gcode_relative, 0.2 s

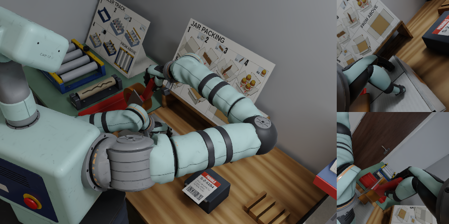R 441 -68 359, 10 28 -96, 32 90 30, 16, tips 13 26 104, 17 55 107, 4 54 106. L 421 -108 127, 1 0 -100, -91 42 -1, 54, tips 13 -7 105, 17 -73 105, 3 -74 105. Base. Camera -361 -507 1084, 67 31 -68, 43 -90 0

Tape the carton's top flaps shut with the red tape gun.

T1 G91 G1 X0.0 Y0.0 Z0.0 A0.0 B0.0 C0.0 S1.9
T2 G91 G1 X1.6 Y-0.9 Z2.0 A0.1 B0.2 C0.2 S57.9
T2 M100 (thumb) -0.1 1.1 0.0
